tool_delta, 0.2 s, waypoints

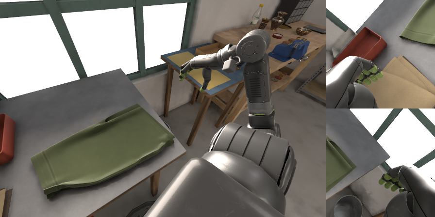R 131 323 430, -11 99 8, -81 -14 57, 74, tips 15 2 124, 21 91 125, 4 91 125, -13 92 122, -27 91 109. L -493 404 -58, 0 100 0, 31 0 -95, 62, tips 15 -9 125, 21 -85 126, 4 -86 125, -12 -86 122, -28 -88 109. Base. Head -48 45. Camera 556, 4 74 67, 100 -6 0

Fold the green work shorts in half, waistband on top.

R500501502500500500501t500500500i500499500m500499500r500499500l499503499 L500500500500500500501t500501500i501500500m500500500r500499500l500499500 B500500500
